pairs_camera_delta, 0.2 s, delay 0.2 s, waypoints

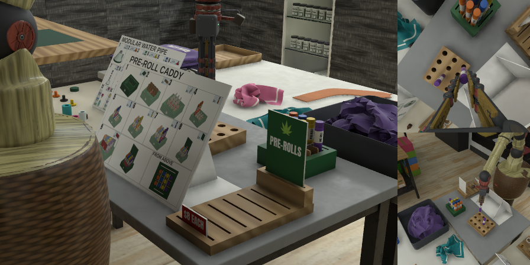R 23 -135 1506, -1 94 34, -12 34 -93, 20. Base. Camera 598, 0 -94 -35

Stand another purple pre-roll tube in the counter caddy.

position x=+92 y=-33 z=-61 rotation rx=-0.2 ry=+0.0 rz=-0.2 grip=-5 | base forward=+0 left=+1 turn_left=+0.0
